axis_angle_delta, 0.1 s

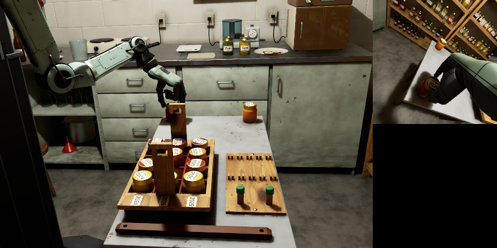R 327 452 74, 0 0 -100, 98 19 0, 32, tips 20 21 148, 19 91 150, 8 53 90, -13 48 79. Base. Camera 952 -715 531, -40 83 -38, 91 42 -5

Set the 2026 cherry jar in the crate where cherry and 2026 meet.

position: 0.0 0.0 -0.2; rotation: 0.93 -0.24 0.29 0.1; gripper: 2.7; thumb: 0.0 0.4 0.0; index: 0.0 -0.3 0.0; middle: 0.0 0.0 0.0; ring: 0.0 0.1 0.0
base: 0.0 0.0 0.0
